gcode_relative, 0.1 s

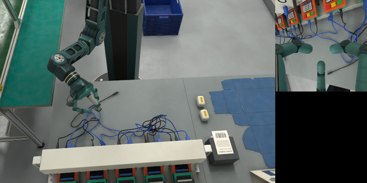R 511 134 222, 18 50 -85, -28 -80 -53, 40, tips 0 -28 137, 24 14 136, -24 14 136. Base. Camera 868 428 1086, -50 -15 -85, -35 94 4

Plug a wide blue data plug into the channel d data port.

G91 G1 X0.2 Y0.0 Z-9.0 A0.0 B0.0 C0.0 S39.9
